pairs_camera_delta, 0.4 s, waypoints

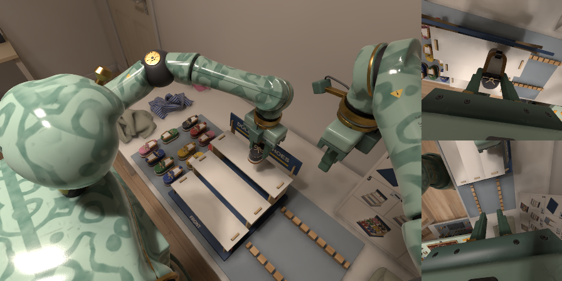R 244 42 470, 2 65 76, 75 -51 42, 23. L 145 27 686, 1 65 76, 66 57 -49, 39. Base. Camera 799, -2 -65 -76

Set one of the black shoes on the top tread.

R: position x=+0 y=+0 z=+0 | L: position x=+2 y=+35 z=+43 rotation rx=-0.1 ry=+0.2 rz=-0.1 grip=-6 | base forward=+0 left=+0 turn_left=+0.0
